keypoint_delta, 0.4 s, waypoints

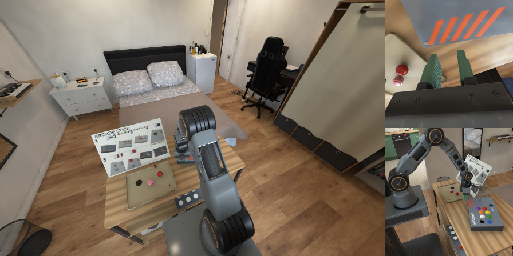R -62 724 490, 1 100 0, 100 -1 3, 30. Base. Camera 817, 0 67 74, 100 0 0

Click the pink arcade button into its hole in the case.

R373517424500499499500499499 B500500500
